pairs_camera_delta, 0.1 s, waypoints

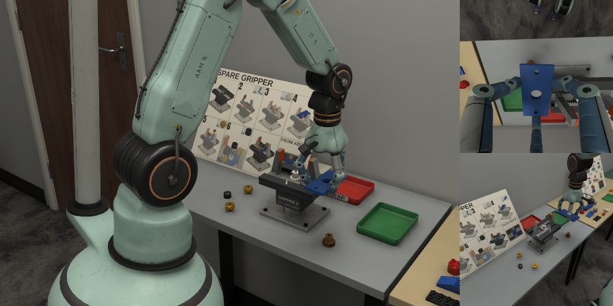R 220 64 1231, 5 89 45, -34 -41 85, 74, tips 0 -35 147, 30 18 146, -56 32 148. Base. Camera 1562, -3 -90 -44

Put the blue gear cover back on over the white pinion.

position x=-23 y=-63 z=+20 rotation rx=-0.1 ry=+0.2 rz=+0.6 grip=-14 thumb thumb_x=+0 thumb_y=+11 thumb_z=-3 index index_x=-12 index_y=-10 index_z=-4 middle middle_x=+13 middle_y=-7 middle_z=+1 | base forward=+0 left=+0 turn_left=+0.0
